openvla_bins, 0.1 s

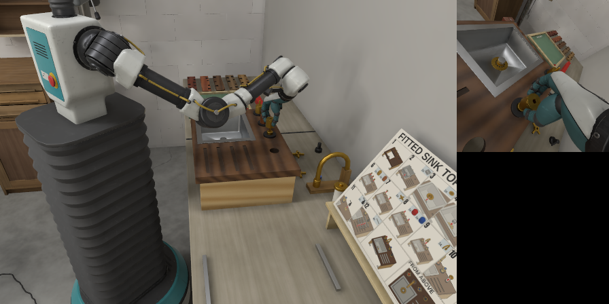R 165 -122 1259, -1 85 53, -46 -48 75, 28, tips 15 25 124, 24 68 125, 6 68 125, -10 43 56, -22 42 51. Base. Camera 786, 1 -84 -54

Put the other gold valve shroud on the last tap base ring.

128 129 129 128 128 128 33 128 128 128 128 128 128 128 128 128 128 128 128 128 128 128 128 128 128
